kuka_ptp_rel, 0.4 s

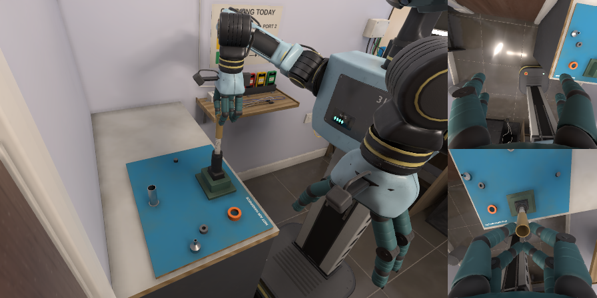R joints 128 61 -107 120 -66 96 -15, 383 -225 268, -1 -1 -100, -30 -95 1, 15, tips 19 -15 130, 19 16 131, -19 6 130, -19 -5 130. L joints 123 43 -103 98 -65 97 -36, 457 175 303, 0 0 -100, 0 -100 0, 112, tips 19 66 131, 19 -66 131, -19 -66 131, -19 66 131. Torso joints 671. Base. Camera 729 237 586, -48 -64 -59, -83 55 7

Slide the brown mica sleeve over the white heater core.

R: PTP_REL {A1 -3.34, A2 1.32, A3 -1.75, A4 2.61, A5 -4.05, A6 -3.47, A7 0.63}
R: GRIP(0.5)
